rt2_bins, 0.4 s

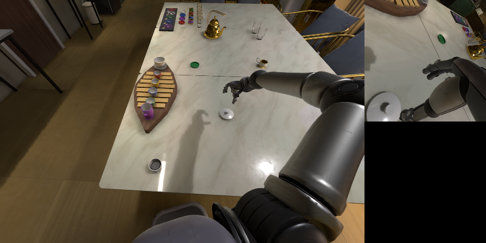R 565 -391 147, 0 0 -100, 99 11 0, 68, tips 13 1 105, 20 82 105, 5 81 105, -10 43 87. Base. Head -15 55. Camera 120 -21 674, 55 -15 -82, -26 -97 0

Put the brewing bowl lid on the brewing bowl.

0 124 118 77 127 129 126 124 128 134 128 128 120 128 128 119 128 128 128 123 128 128 128 128 128
